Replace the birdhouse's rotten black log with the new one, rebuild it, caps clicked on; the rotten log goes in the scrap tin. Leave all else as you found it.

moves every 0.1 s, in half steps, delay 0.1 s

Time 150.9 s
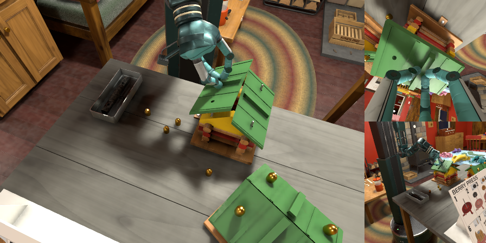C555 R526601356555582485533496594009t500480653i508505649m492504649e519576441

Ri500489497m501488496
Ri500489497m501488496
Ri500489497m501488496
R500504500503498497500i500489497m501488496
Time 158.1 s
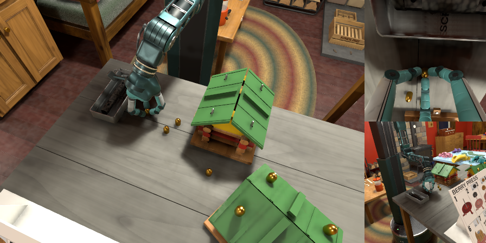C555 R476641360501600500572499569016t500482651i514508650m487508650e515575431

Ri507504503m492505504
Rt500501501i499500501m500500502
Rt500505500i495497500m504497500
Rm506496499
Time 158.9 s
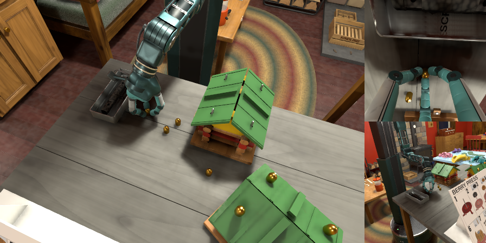C555 R476641360501600500572499569015t500484653i514508653m486508653e515575432

Rt500530479i463479467m536479468
R501500498t500538469i456475451m544475452
R504484501500496500500t500537471m543475454
R513464503500492500500i457475453
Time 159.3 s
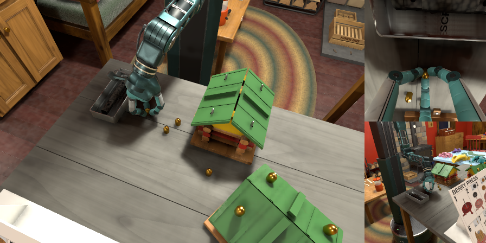C555 R476641360501600500572499569011t500487651i512507652m488507651e515575432

R538444510500484500500m542476455
R563432518498476499500
R580426521498468499500
R592426520500464497500
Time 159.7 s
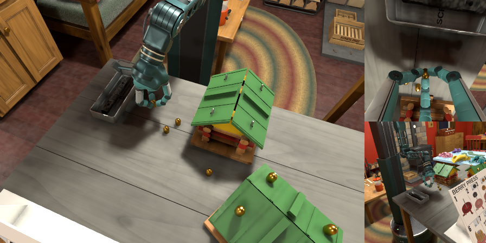C555 R481632361500600500566500575010t500487651i512507652m488507651e517576437

R597430520500462497500
R600434519501462498500
R603438519501462498500
R607444517501462498500
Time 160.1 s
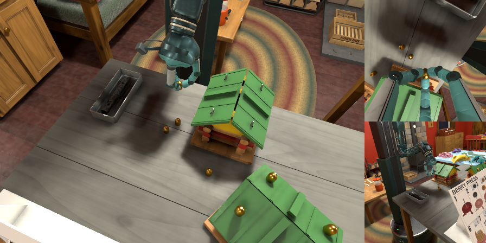C555 R503614365501600499542500591010t500487651i512507652m488507651e519575445

R608450516500462500500
R605458513500464500500
R586472508502470501500
R562486503503480500500
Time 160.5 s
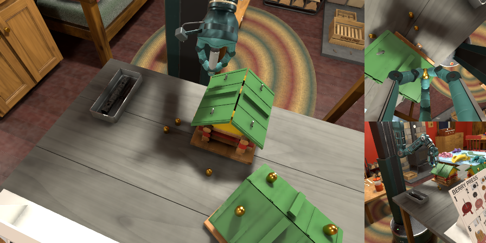C555 R525603368500600499516501599010t500487651i512507652m488507651e517575444

R533496501501490498500
hold
hold
hold
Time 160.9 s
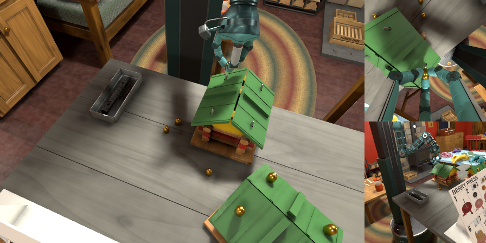C555 R533601369500600500507500600010t500487651i512507652m488507651e517576442

R500514497501500498500
R500524497
R498524499
R500518500
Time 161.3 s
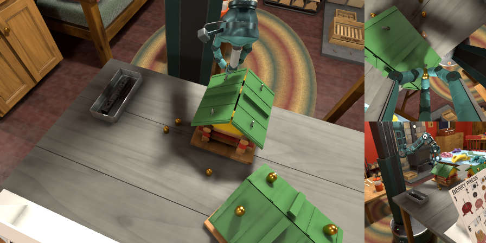C555 R533602368500600501507499600010t500487651i512507652m488507651e517576442

R500516500
R500516500
R500520500
R500522500
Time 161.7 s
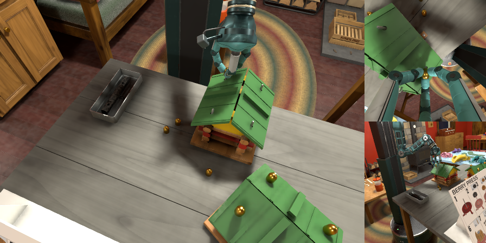C555 R533606368501600501507499600010t500487651i512507652m488507651e516575444

R500526500
R498530499
R498536499
R498540499
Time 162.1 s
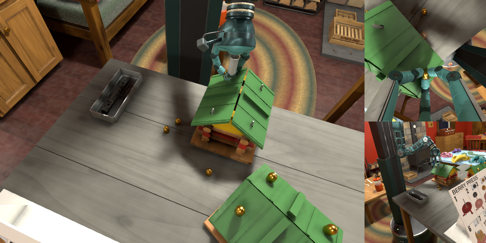C555 R533609368501600499506501600010t500487651i512507651m488507651e516575445

hold
R500534497
R498522499
R498508499
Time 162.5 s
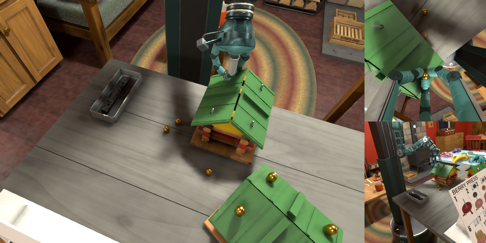C555 R533609369501600498506501600010t500488650i512507651m488507650e516575445

R498502499
R498500499
R498498499
hold
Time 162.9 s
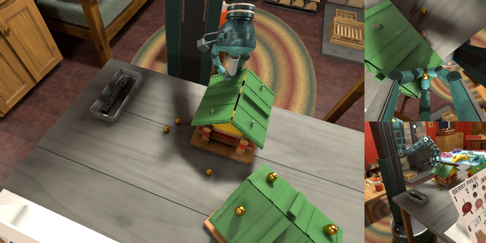C555 R533609369501600501507499600010t500487651i512507651m488507651e516576445

hold
R500502500
hold
hold
hold
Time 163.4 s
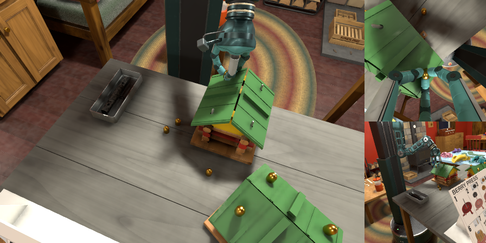C555 R533609369500600500507500600010t500487651i512507651m488507651e516575445

Rt500523486i470483477m530483477
Rt500504498i494496497m506497497
Rt500499500i500500501m499500500
Rt500499500i501500500
Rt500499499i501501499m499500499
Rt500499499i501501499m499501499
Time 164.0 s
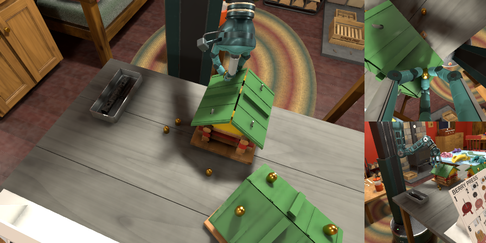C555 R533608369501600500507500600015t500484652i514508652m486508652e516575445

Rt500498499i501501499
hold
R498494499t500499500
R497470495t500501500
R489450481500502500500
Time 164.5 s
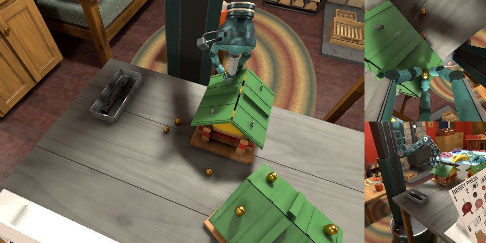C555 R533607368501600501507499600019t500482651i515509651m485509651e516575445

R475444454500510500500t500499501i501501501m499501501
R463456429502518501500t500497501i502501501m498501501
R454478404502522501500t500497501m498501501
R456498389502526501500t500498501m498501501
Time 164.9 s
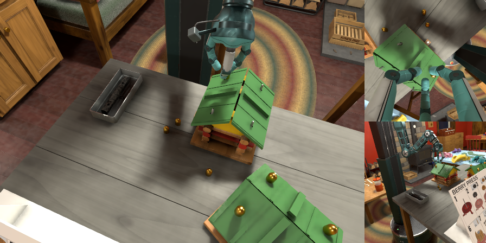C555 R527597358500600501515499599021t500481651i516509652m484509652e519575432

R461514383502528501500t500498501
R471524384499528502500t500499501
R481536384499526502500i501501500
R493550388497526500500
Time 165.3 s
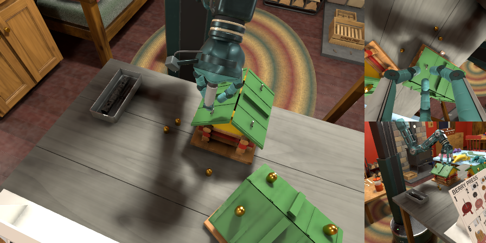C555 R519600334500600502534498594024t500479652i517510652m483510652e520571411

R505568399496524502500
R514584416496520502500
R518602440496514502500
R517604463496510499500
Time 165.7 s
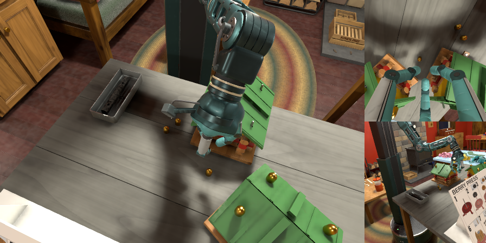C555 R519614314500600502549498587024t500479653i518510652m483510652e522564395

R511588483
R507560495
R504532501
hold
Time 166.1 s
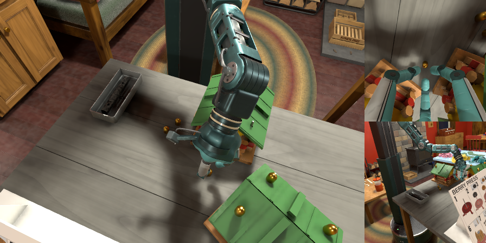C555 R521629310500600501552499586024t500479653i518510652m483510652e523560390

R502504501499500502500
hold
hold
R501522498
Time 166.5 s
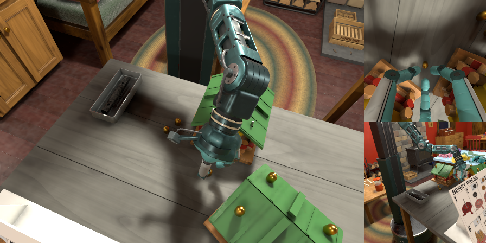C555 R521630310500600500552500586024t500479653i518510652m483510652e523560390

R501542498501500498500
R503550500
R501544498
R501534498
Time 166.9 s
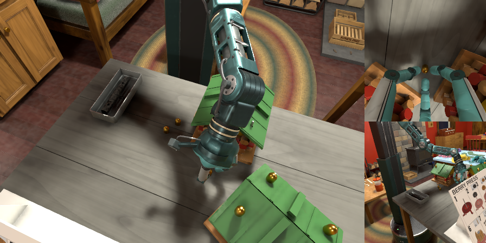C555 R521637310500600501552499586024t500479653i518510652m483510652e523559388

R501524498
R500514500
hold
hold
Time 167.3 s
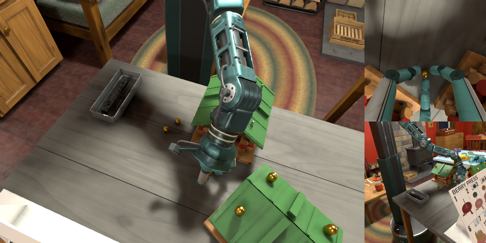C555 R521641310501600500552499586024t500479653i518510652m483510652e524557385

hold
Rt500503500i498499500m502499500
Rt500505500i496498500m504497500
Rt500505500
Rt500505500i496498500m505497500
Rt500505500i496498500m505497500
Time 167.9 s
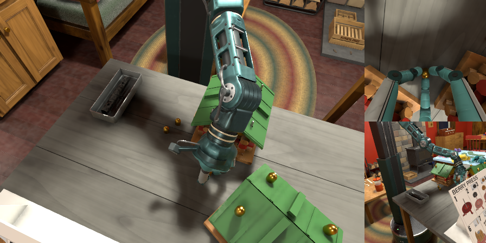C555 R521641310500600500552499586017t500484653i515509652m486508653e524557385

Rt500501499i499500499m502499499
Rt500516491i481489488m520489487
Rt500530479i465480469m536479468
R501500498t500538470i457475454m543475452
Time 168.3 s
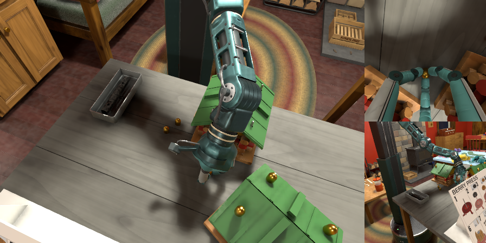C555 R521641310501600500552499586012t500486652i513508652m488507652e524557385

R500480497
R501452498i458476456m542476454
R507422498502502501500
R517398498502506501500m542476455
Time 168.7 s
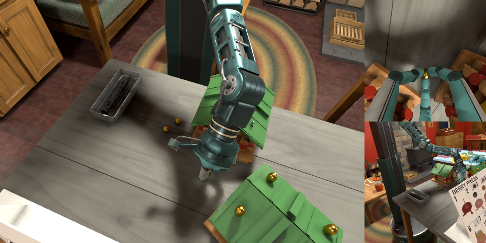C555 R521634310500600500552499585010t500488651i513508651m489506651e523559388

R531390500504512501500
R546396504506518502500
R566410517507528503500
R575426538505536504500
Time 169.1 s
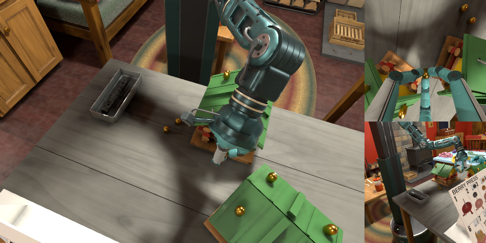C555 R529612311499600503560498580010t500488651i513508651m489506651e526559388

R573448562499540502500
R561466580494540501500
R539484576496530499500
R522496556497520497500
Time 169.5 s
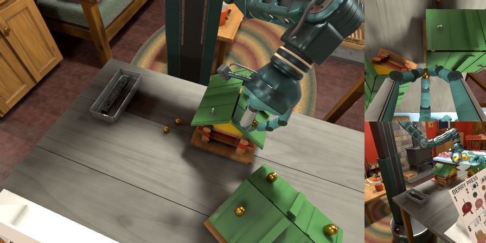C555 R543601324499600501579500561010t500488651i513508651m489506651e534560392

R507502529498510499500
hold
hold
hold
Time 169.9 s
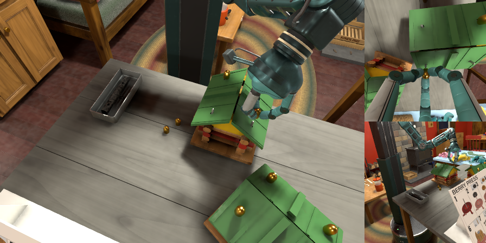C555 R545601329500600499583500556010t500488651i513508651m489506651e535563398

R500514500503500500500
R500524500
R500526500
R500522500
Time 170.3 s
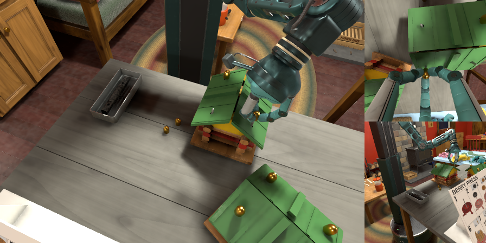C555 R545603329500600501583499556010t500488651i513508651m489506651e535563397

R500518500
R500516500
R500518500
R500520500
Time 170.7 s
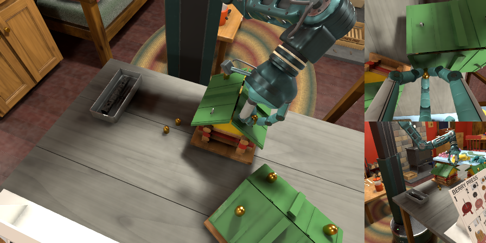C555 R545607329500600501583499556010t500488651i513508651m489506651e535564398

R500526500
R500532500t500535473m542477455
R500538500
R500542500
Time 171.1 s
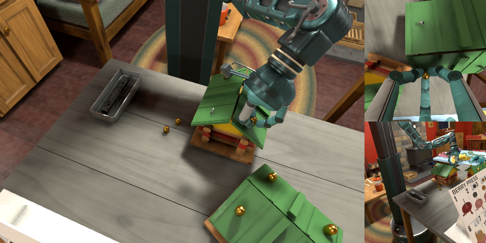C555 R545609329500600499583500556010t500488651i513508650m489506651e535564398

hold
R500538500
R500524500
R499512502
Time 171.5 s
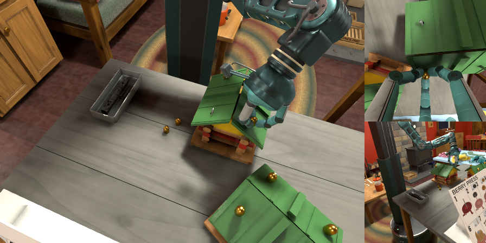C555 R545609329500600499583500556010t500488650i513508650m489506651e535564398

R500506500
R499502502
R499500502
hold
hold
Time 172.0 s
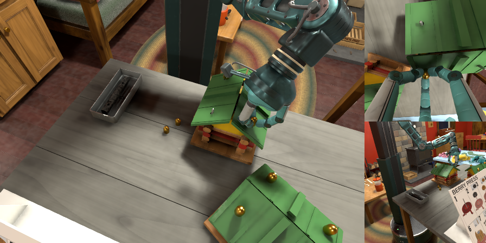C555 R545609329500600501583499556010t500488651i513507650m489506651e534564398

Rt500520488i475485482m525485481
Rt500500499i499500500m501500500
Rt500499500i501500500m499500500
Rt500499500m499500500
R498504499t500499499i501500499m499500499
Rt500499499i501501499
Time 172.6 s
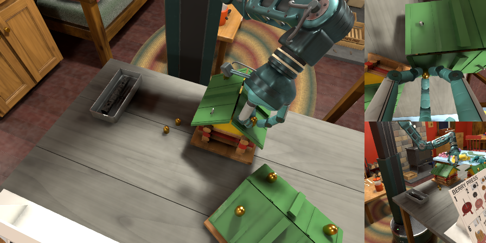C555 R545608329500600501583499556015t500485651i515509651m487508652e535564398

Rt500498499m499500499
R500502500t500499500
R500486500
R497458500
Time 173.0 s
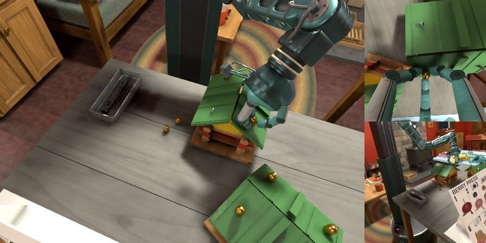C555 R545608329500600501583499556018t500483650i516509650m485509651e534564398

R483440502498502499500i499499500
R459438506500506497500t500498501i500500501m498501501
R429462512501510496500t500497502i501501502
R398500518501514496500m497502502
